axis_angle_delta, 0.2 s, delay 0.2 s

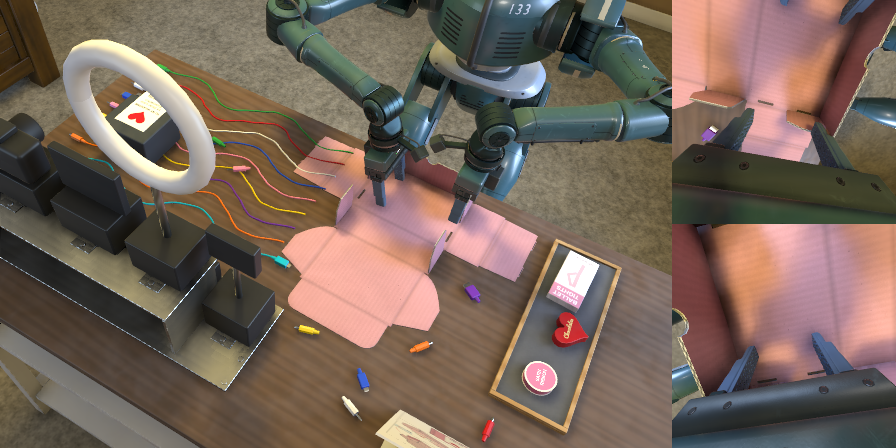R 455 -43 16, 2 21 -98, 100 -7 0, 75. L 472 112 80, -1 -5 -100, -100 5 0, 80. Base. Camera 1312 188 1007, -57 -23 -79, -44 89 6

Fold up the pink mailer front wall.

right position: -1.7 0.0 1.5; rotation: -0.29 0.04 0.96 1.2; gripper: 2.9
left position: 0.2 0.0 -0.5; rotation: -0.13 -0.99 0.03 0.6; gripper: 8.0
base: 0.0 0.0 0.0
